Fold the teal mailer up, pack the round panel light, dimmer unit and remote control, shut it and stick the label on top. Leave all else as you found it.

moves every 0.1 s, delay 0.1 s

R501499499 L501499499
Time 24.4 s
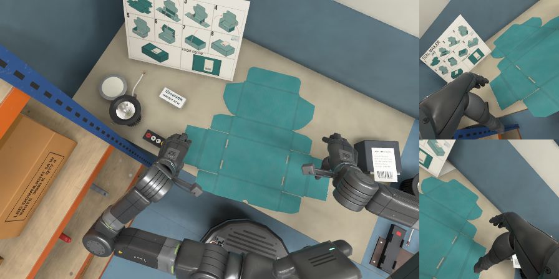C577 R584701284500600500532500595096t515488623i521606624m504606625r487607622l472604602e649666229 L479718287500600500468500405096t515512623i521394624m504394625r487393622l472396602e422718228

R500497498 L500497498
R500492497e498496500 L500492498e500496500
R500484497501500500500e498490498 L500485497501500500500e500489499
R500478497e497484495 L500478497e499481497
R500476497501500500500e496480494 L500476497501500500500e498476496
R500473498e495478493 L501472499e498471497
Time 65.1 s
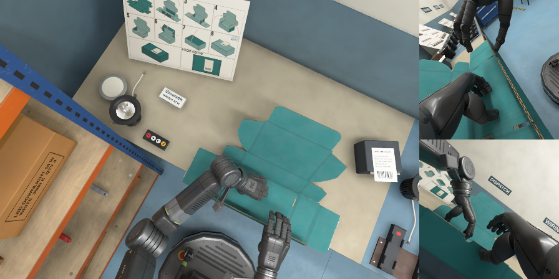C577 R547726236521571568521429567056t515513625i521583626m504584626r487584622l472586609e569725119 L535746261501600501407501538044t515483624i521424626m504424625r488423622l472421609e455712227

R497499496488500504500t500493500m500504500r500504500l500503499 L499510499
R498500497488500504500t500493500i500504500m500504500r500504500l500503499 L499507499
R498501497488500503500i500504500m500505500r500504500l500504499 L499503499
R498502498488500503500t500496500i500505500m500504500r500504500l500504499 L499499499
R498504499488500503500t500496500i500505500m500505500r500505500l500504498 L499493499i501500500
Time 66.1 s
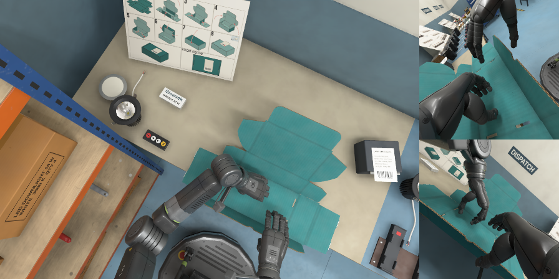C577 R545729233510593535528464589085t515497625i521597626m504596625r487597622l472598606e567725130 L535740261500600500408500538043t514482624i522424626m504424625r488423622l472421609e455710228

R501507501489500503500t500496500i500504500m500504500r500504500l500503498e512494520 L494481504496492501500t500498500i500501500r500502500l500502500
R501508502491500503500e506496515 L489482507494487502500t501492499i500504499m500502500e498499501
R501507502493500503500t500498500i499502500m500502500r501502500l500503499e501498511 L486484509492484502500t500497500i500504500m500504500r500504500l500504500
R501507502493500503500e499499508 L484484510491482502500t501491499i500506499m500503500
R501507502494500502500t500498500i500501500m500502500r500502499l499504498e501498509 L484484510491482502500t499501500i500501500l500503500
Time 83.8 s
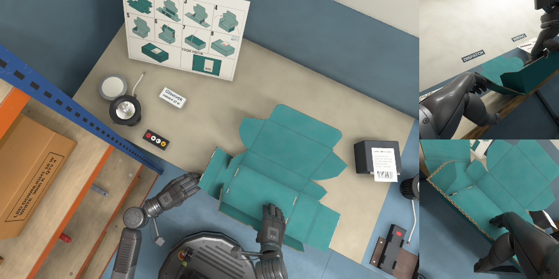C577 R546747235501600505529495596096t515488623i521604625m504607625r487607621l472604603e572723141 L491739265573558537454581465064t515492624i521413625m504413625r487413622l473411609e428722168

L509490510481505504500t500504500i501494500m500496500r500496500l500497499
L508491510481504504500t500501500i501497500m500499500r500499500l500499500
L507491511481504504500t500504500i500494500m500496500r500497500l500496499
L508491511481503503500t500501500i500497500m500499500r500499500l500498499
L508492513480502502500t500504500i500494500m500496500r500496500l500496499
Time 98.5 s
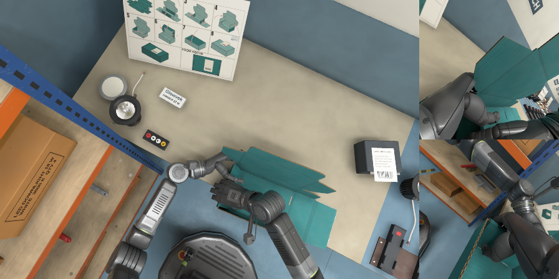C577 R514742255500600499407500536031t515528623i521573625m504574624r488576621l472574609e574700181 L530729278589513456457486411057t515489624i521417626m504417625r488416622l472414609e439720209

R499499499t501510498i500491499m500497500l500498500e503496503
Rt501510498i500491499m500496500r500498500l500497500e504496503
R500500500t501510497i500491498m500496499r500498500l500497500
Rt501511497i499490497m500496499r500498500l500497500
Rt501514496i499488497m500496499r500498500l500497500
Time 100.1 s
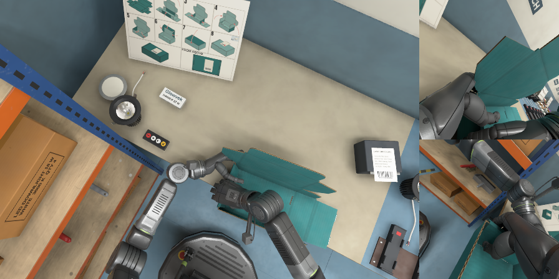C577 R513742255500600499407500536017t515535623i521566625m504567624r488567621l472567609e575698183 L530729278589513456457486411057t515489624i521417626m504417625r488416622l472414609e439720209

hold
Rt502524490i499481494m500493498r500497500l500499500
hold
Rt503520491i500482493m500493499
Rt503522489i499481492m500492498r500498500l500499500
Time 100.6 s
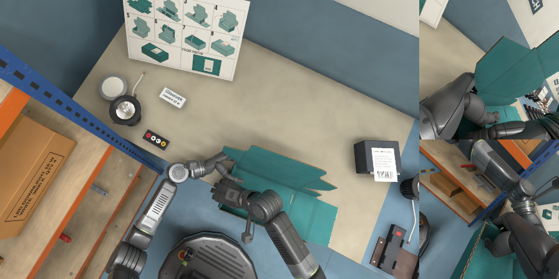C577 R513743256500600500407500536004t515543621i521561624m505563623r488564620l473565609e575698183 L530729278589513456457486411057t515489624i521417626m504417625r488416622l472414609e439720209

Rt503523489i499480492r500497500
Rt504525487i500479491m500491496r500497499l500499500
Rt504526486i500479491r500496499l500499500
Rt504528485i499478490m500490496
hold
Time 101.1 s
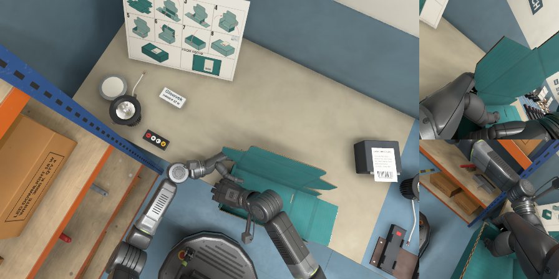C577 R513743256499600500407500536004t515542621i522560624m504561623r488562620l473563609e575698183 L530729278589513455457486411057t515489624i521417626m504417625r488416622l472414609e439720209

hold
L500498498
L500497497
hold
hold
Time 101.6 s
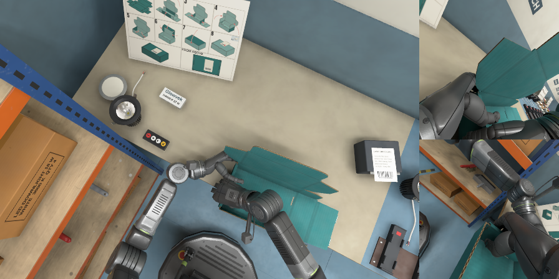C577 R513743256499600499406500535003t513542621i516560624m503561623r487561620l473563609e575698183 L530729278589513456457486411057t515489624i521417626m504417625r488416622l472414609e439720209

hold
L499504499
L498509499
L498511499500501501500
L499510499
Rt505527486i503478491r500497499l500499500 L499511498t496500500
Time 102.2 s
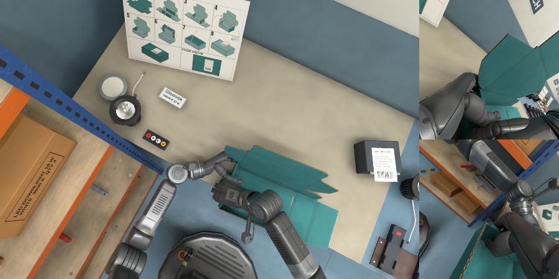C577 R513743256500600500407500535003t513542621i516560624m503561623r487561620l473563609e575698183 L529731278588513455457486411057t518489624i521417626m504417625r488416622l472414609e439720209

L499512498t493500500
R501500499 L499513498t490500500
L500514498
Ri504478490m501490495l500499500 Lt482498500
L500511497t478497499
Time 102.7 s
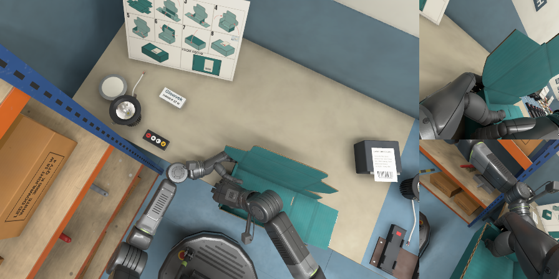C577 R513743256500600500407500535003t513542622i516560624m503560623r487560620l473562609e575698183 L529734278588514455457485411060t529492624i521417626m504417625r488416622l472414609e440720209

Lt476496499
Lt474495499
Lt472495498
L498508498t471494498
L497504498t471494498
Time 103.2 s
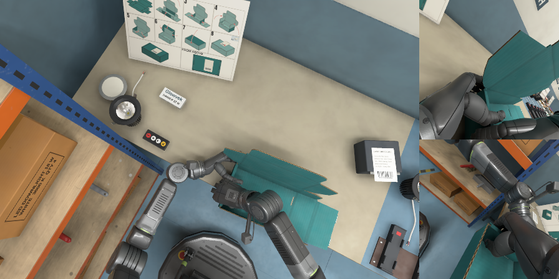C577 R513743256499600500407500536003t513542622i516560624m504560623r487560620l473561609e575698183 L529734278588514455457484411060t527492624i521417626m504417625r488416622l472414609e439720210

L495500499t473494498
L494498500t476494497
L494498501t479495497
hold
Lt487497498
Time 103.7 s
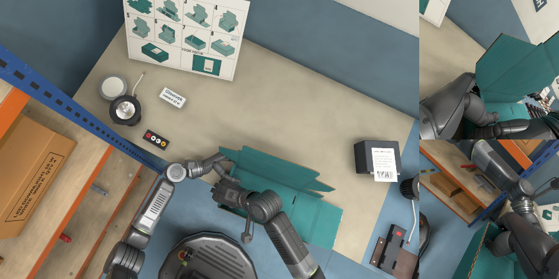C577 R513743256499600500406500535003t513542622i516560624m504560623r487561620l473562609e574698183 L528731278588515455457484411056t511488624i521417626m504417625r488416622l472414609e437719210

Lt489498498
Lt491498498
Rt506527487m501489495l499498500 L499505499t492498499
R505500499500501500500 L502505499501502499500t493499499
R507500500500502500500 L505504499501503499500t493499499
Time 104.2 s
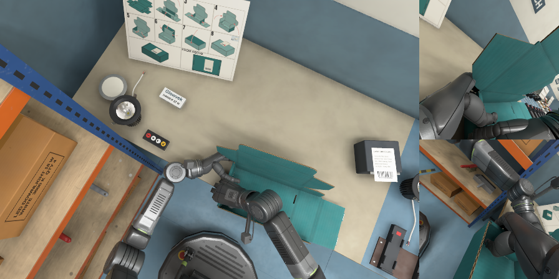C577 R513743256500600499406500535003t513542622i516560624m504560623r487561620l472562609e574698183 L528731278588514455457485411056t510488624i521417626m504417625r488416622l472414609e438720209

R509500500500504500500 L508504499501504499500t494499499
R510500501501504500500m501489494r500496499l499497500 L509504500501504499500
R510500502501504500500 L509504500501504499500t495499499
R510500502500504500500t507528485i503480491 L508503501
R510500502500505500500 L508503500501503500500t495499500
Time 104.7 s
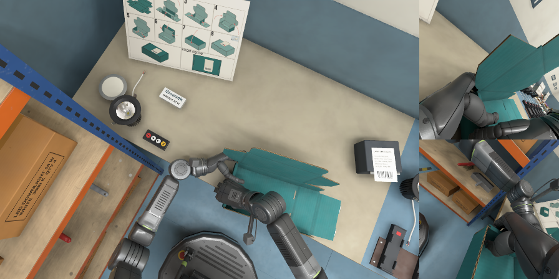C577 R515743256500600500408500539004t512540623i517558623m504560623r487562621l472562610e576698182 L532731278586514450452485413057t512489624i521417626m504417625r488416622l472414609e441719212

R509500501 L508503499501504500500
R507500500500503500500i504481492r501495498l499498499 Lt495499500
R505500500
Ri502483493l498498499 Lt496499499
Ri497489496m500490495l498496499
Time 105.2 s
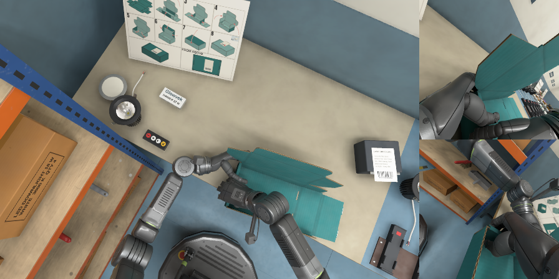C577 R518743257500600500409500542003t513540623i525557624m504560623r487561621l472563609e578698181 L534731278584514447449485415058t514490625i521417626m504417625r488416622l472414609e443718214

Ri496491496
Rt507529485i498488495 L500502500
Ri499486494 Le510503495
Le516505492
Lt495499500
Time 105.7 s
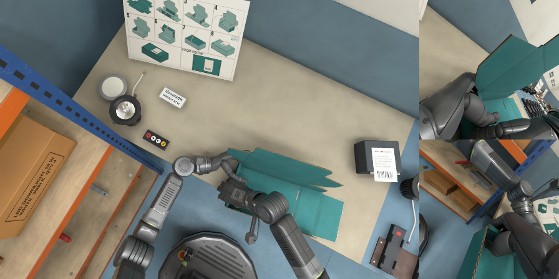C577 R518743256500600500409500542004t513540623i523558624m504560623r487562621l472563609e578698181 L534731278584514448449486415058t514490624i521417626m504417625r488416622l472414609e445719214

Rt508529485i498488495
Lt496499500
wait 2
R502500499500500500500t508527486m501491495l500496499 L499501500500498499500t496499500i500499500m500499500l500499500
R502499499500499500500t507523490i498493498m501492496r500496498 L497500501500497499500t495500500i500498500r500499500
R501499499500498500500t506516494i499497499m501494497r500497499 L497499502501496500500
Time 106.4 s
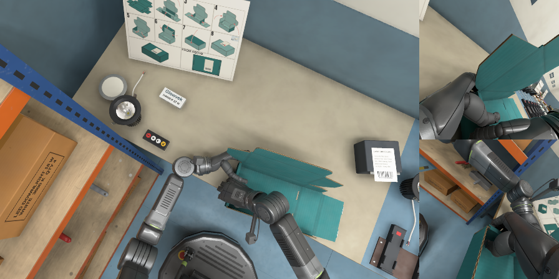C577 R518743256500600500409500541004t513540623i523558624m504560623r487562621l472562609e578698181 L534731278585514449451485414058t515490624i521417626m504416625r488416622l472414609e447720212

R501499499500497500500t504510497i499499500m500496498r500498499l499497500 L497498502501496500500t496501500m500499500r500498500l501499500
R500498499500496500500t501503499i500499499m500498499r500499500l500499500 L497498502501495500500m500499500r500499500
R500498498500496500500t499500500i501499500m499500500r500501500l500501500 L496498502500496499500t497501499i500499500m500498500r500499500l500499500
R500498498500497500500t500499500i501500500m500501500r500502500l500502500 L497498502500496500500l500499500
R500498498500497500500i501499500r500501500 L497497502500496500500t498501499i500498500r500499500l500499500
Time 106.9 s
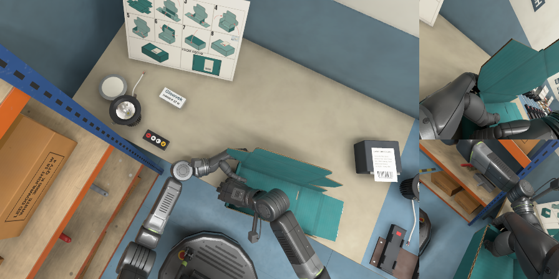C577 R518742256500600499406500535007t513539623i522560625m504561623r487562621l472562609e577697182 L533731280588514455457486411062t513492624i521415626m504415625r487414622l472412609e446721209

R499497499500496500500t500499499i500500499r500501500l500502500 L498497501501496500500i500499500m500499500
R499497499501496500500t500499499i500501499m500502500r500502500l500503500 L496497502501496500500r500499500
R499495499t501490500i500508500m500507501r500506501l500508500 L491496504501497501500t500501500
R500492499i499507500m500504501r500503501l500504500 L482494507502499503500
R501488499t502489501i499508501m500507501r501505501l500506500 L469493511504501506500t502500501
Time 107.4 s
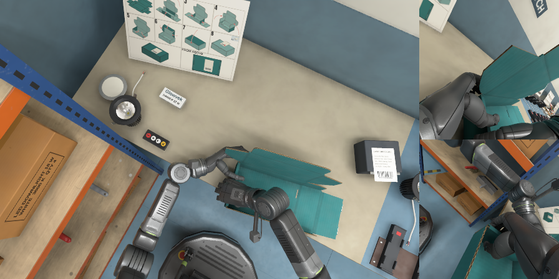C577 R517741256500600500405500530017t513533623i523564624m504565624r487566621l472568609e576696183 L530730282591516461463486408064t512493624i521414626m504414625r487413622l473411609e444722207

R501483499t501494501i499503501m500503501r501502500 L459491515506502509500t502498501i500501500m500501500r500501500l500501500
R501470499i499501501m500502501 L455489514509502515500t502494500e468487513
R502459499t501499501l501500500 L458487509512502520500t501498500m500502500r500502500l500502500
R508457497500503501500l500499500 L462485499515503523500t501496500i500502500
R515464494499507501500t501501500i500499500m500498500r500499500l500498500 L469485487516503522500t501491500i500507500m500504500r500502500l500502500
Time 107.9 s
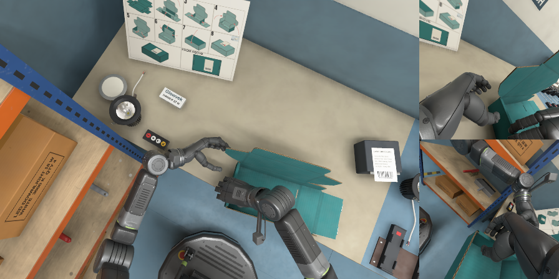C577 R518728256500600500405500530029t515525624i521569625m504569625r488569621l473572609e579693185 L509726288583542463463491407060t514490624i521415626m504415625r487415622l473413609e431716212

R525473492499513500500t500504499i500498500m500499500 L479483471516504520500t501499500i500500499m500501500
R534480490500517500500t500503500m500499500l500498500e530498484 L487481458517504518500t501495500i500502500m500502500r500502500l500501500
R541486488500521500500t500504499r500498500l500498500 L495480453517503518500t500504500i500499500
R545488487499522501500t501510498i499495499m500498500r500497500l500497500 L503483456516503518500
R547489485497523503500t500501500i500497500m500497500 L516488468513502517500e502501502
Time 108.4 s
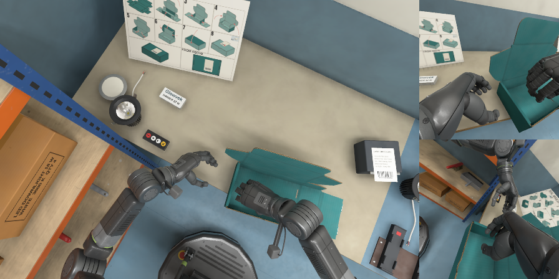C577 R533717252499600500416500554024t515529624i521567625m504568625r488567621l473569609e592691179 L500719272561576477460505409053t515486625i521418625m504418625r487417622l473415609e412710207

R549491484496523504500t500506499i500496499m500498500r500497500l500497500 L528494480510501517500t500502500e521506515
R551493484496523505500t499496501i500500501r500499500 L536496487508499516500
R550494484496523505500t500501500i500499500r500496500l500496500 L538496489508499516500
R550495482496523506500t501511497i500493498m500496499 L538497489508499516500
R549496479497523507500t500502501i500496500m500496500r500496500l500496500 L538498489508499516500t500501500i500499500m500499500r500499500l500499500
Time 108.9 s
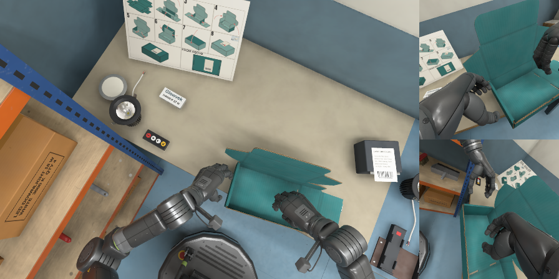C577 R557713244491599496444498583017t515532623i521563625m504565625r488563621l473565609e606692163 L514717264537593491458508410055t515488625i521418625m504418625r487417622l473415609e422713213

R548500475500522511500 L537500491507498514500
R545505472504521515500t499497502i500499501m500497501r500496500l500497500 L536502492506499512500t500502500i500498500m500498500l500499500
R542509470506520517500t500501501m500496501 L535503493505499510500r500499500
R539511468508520518500t500503500i500496500m500496500r500496500l500497500 L534505494504499509500t500499500i500501500m500501500r500501500l500501500
R533515466509517518500t500504499i500499500m500499500 L530510495502500509500t500499500
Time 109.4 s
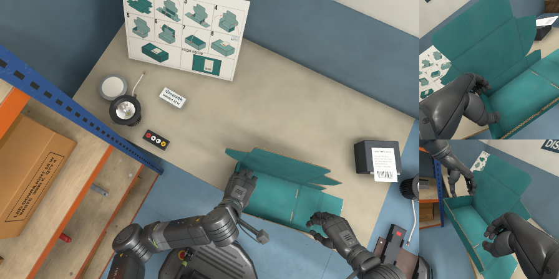C577 R579715232468594507480486597008t515536624i521558625m504559626r488558621l473560609e614695136 L531719260516599502458509410059t515490624i521416625m504416625r487416622l473414609e445714222

R526521464510514517500t501512496i500494498m500497498r500495500l500495500 L526516495501500509500t500497500i500503500m500503500r500503500l500502500
R518525464511509514500t500501500i500498500m500498500r500499500l500498500 L519520495499500507500t500496500m500501500r500503500l500503500
R511527465511507511500t500501501i500497500m500495500r500496500l500495500 L515523496498500506500t501488499i500506500m500503500r500504500l500504500
R506533469511506510500i500498501r500497500 L510530498497500505500t500497500i500503500m500503500
R502539473511505509500t500502501i500496500m500495500 L507536500t500491499i500506500m500504500
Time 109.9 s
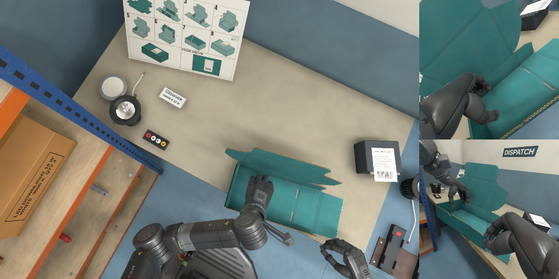C577 R589725215449580532505466594000t515540624i521554625m504555625r488554621l473555609e611696102 L542728258502600502457502410047t516482624i521421625m504419625r487420622l473418609e459714222

R499539480509505507500t500504499i500498500m500499500 L504536501499500501500t499504500i500499500m500502500
R497532486506504505500t502518493i499491496m500495498 L501530503i500499500
R497519494503502502500t504532484i498483492m501491496 L500518502500500500500
Rt505535480i498480490m501490495 L499507501
Rt504525487i498484493m501494497
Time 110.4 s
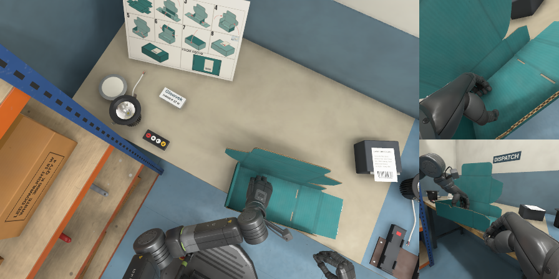C577 R589740207445571544515456589000t515547622i523552625m504550624r488551621l473553609e595706092 L544742258500600500457500410047t515484624i521422625m504422625r488421622l473419609e459716219

Rt502512494i497490496m500496498
Rt501503498i498495498m500499499
Rt499495501i497500500m499501500
Rm500501501
R498499502t500497500i499499500 L498500502
Rt500498500
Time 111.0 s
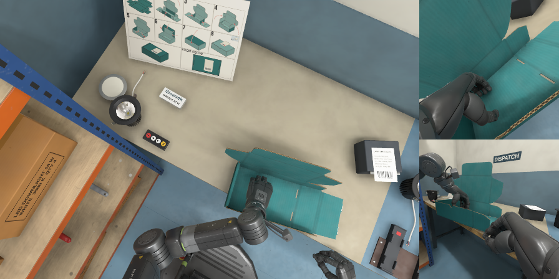C577 R589740207445571544515457589000t514546622i522553626m504551625r488551621l473553609e595706092 L544742258500600500457500410048t515485624i521422625m504422625r488421622l473419609e459716219

Rt500498500m500501500
R499499501 L499499501
hold
hold
R491500508499499500500 L499505500500499500500
R483500516498498500500 L499510500500498500500
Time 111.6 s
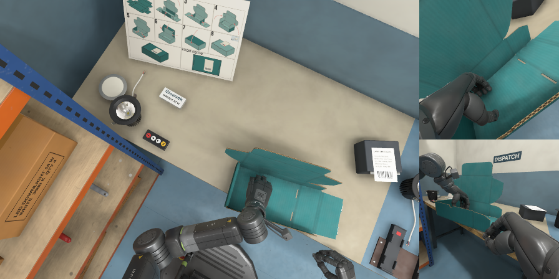C577 R589740208445571544515457589000t514545622i522552626m504551625r488551621l473553609e595706092 L543742259500600500458500409048t515485624i521422625m504422625r488421622l473419609e459716219

R479499524497498501500 L499515499
R481499527495498501500 L499514500500498500500e497501498
R491498530491499501500 L498510500
R503498532488500501500 Lm500499500
R510497534487500501500 L498510500t501500501
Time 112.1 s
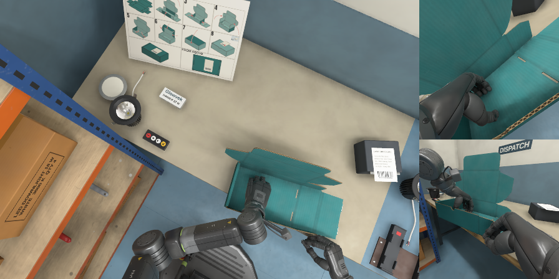C577 R581740220442574535512466593000t514545622i522552626m504552625r488551621l473553609e600707103 L543746258501600501460501408048t514485624i521422625m504422625r488421622l473419609e458717218

R509498534487500502500 Lt502500501
R504497535487500501500 Li501499500
R499497535487500501500m500499500
R494497532485500501500
R490498527483501502500
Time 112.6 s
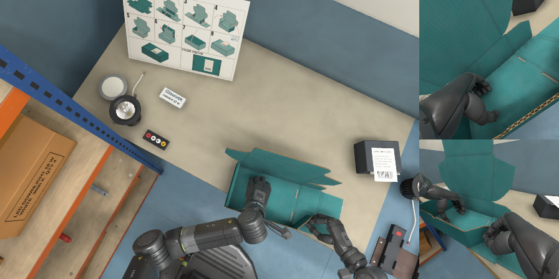C577 R583739236440578518512488598000t513544622i522551625m504551625r488551621l473553609e606705124 L543746259500600500460500408048t514485624i521422625m504422625r488421622l473419609e458717218

R484499523482501502500 Lt503499501
R479499519482500502500 Li500498501
R472499514482500502500
R468500508482500502500
R467501499483500502500
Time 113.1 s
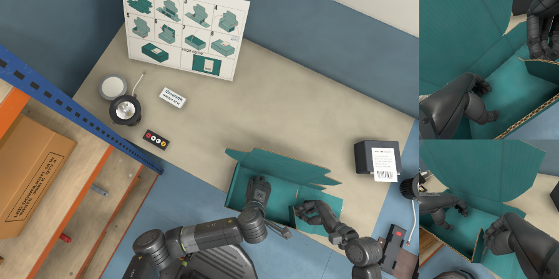C577 R575739244437577496513516598000t513544622i522551626m504551625r488551621l473553609e606703144 L543746259500600500460500408048t514485625i521423625m504422625r488421622l473419609e459717218

R470501492484500501500
R476501489487500501500r500496500l500498500 Li500497500
R483501491491500501500t501504499i500497499m500499499r500499500l500499500 Lt504499500
R491501495t501505499i499496499m500498499
R498500499t502506498i499495498r500502500l500501500 Lt504499500i500497500
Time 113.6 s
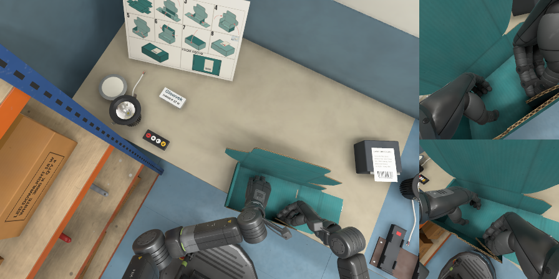C577 R561739240435572477512540591000t514545622i523552626m504551625r488549621l473552609e603702151 L543746259500600500460500408048t514485625i521422625m504421625r488421622l473419609e458717218

R506499505503500500500t502507498
R514498511507500499500t502508497i499494497
R525498514511500499500t502509497i499493497m501497498 Li500497500
R534498514514500498500t501500500i499497499m501499499
R540499508514500498500t502505499i499495498m501498499 Li500496500
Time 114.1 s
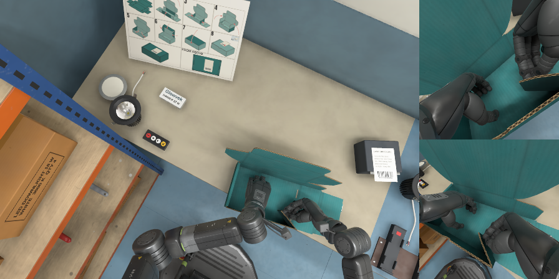C577 R567739244435575484512530594000t514547622i523552625m504551625r488551622l473553609e603702151 L543746259500600500460500408048t515485624i521422625m504421625r488421622l473419609e458717218

R544499501512500498500t503511496i498491497m500496498
R549499497509500499500t503514495i498490496m500495498 Lt504498500
R553498498508500499500t503514494i498489495
R554498502506500500500t504514494m501495497 Li500498501m499501501
R554498508t504515493i498488495m501494497 Lt505498500i500499501
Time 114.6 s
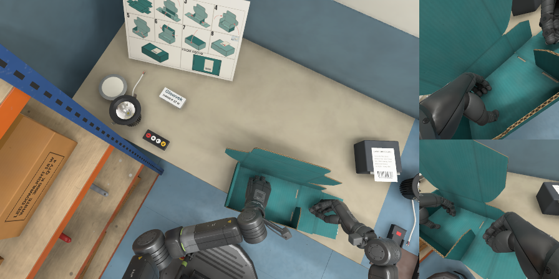C577 R591738244437578499513512598000t513549622i522552625m503552625r488551622l473553609e608700144 L543746259500600500460500408049t515485624i521420625m504421625r488421622l473419609e458717218

R542500524500500500500t503512494i498490496m501495497
R529501539497500500500t502503499i499495499m500497499
R515502540t501496501i500498500m500499500 Li500499500
R508501532497500499500 Lt505498501
R505502525497501499500i500498499 Lt505497501m500499500
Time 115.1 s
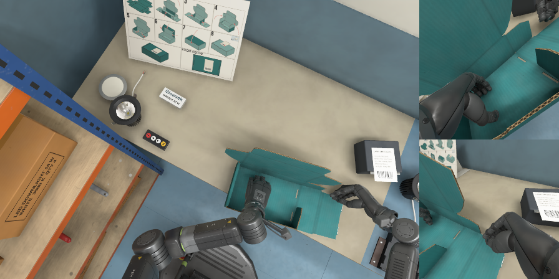C577 R608739258436577497512513598000t513547622i522553626m503552626r488551622l473553609e606691163 L544746259501600501460501409049t515486624i521422626m504423625r488421622l473419609e458717218

R505500524497501499500
R498501524
R486502525499500499500 Lt505497500
R483504518t500499500 Li500499500
R490501509499500500500
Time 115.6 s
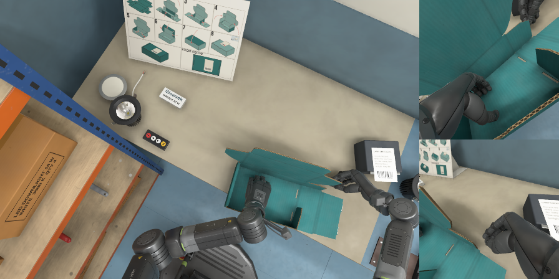C577 R605740269437577495513517598000t514546622i522553626m504552626r488551622l473553609e598678183 L543746259500600500460500409049t515485624i521421625m504422625r488421622l473419609e458717218

Lt505496500
Li499500500
hold
Lm500499500
Lm500499500
Lm500498501
R501501500 Lt506496500
hold
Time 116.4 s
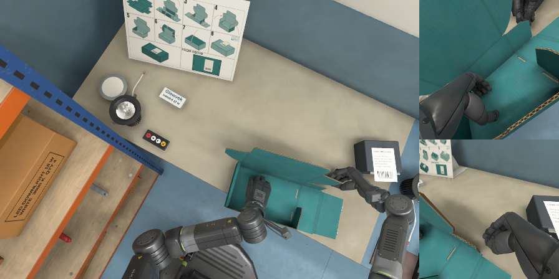C577 R604740270437577495513517598000t514545622i522552626m504552626r488551622l473553609e595675187 L543746259500600500460500409049t515485624i521421625m504422625r488421622l473419609e458717218

Li500501500
Lt506495500
hold
Re502503497
R499500499500500500500
R494501495501500499500e516533469
